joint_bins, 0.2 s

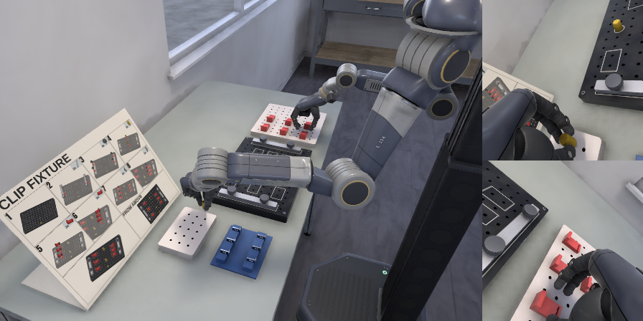R joints 0 -21 -4 117 -4 -59 5, 363 -177 44, -1 0 -100, 100 -1 -1, 31, tips 15 24 124, 24 70 125, 6 70 125, -10 40 66, -21 39 59. L joints 44 32 -22 67 46 -83 -69, 522 343 59, 1 0 -100, -71 71 0, 8, tips 15 -35 124, 24 -59 126, 6 -57 125, -10 -40 59, -21 -40 53. Torso joints 724. Base. Camera 196 962 709, 28 -76 -59, -94 -35 1

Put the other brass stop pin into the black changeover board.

128 128 128 128 128 128 128 82 128 128 128 128 128 128 128 128 128 128 128 128 128 128 128 127 118 126 160 123 115 147 0 128 127 127 128 128 128 128 129 127 128 128 128 128 127 127 128 128 128 128
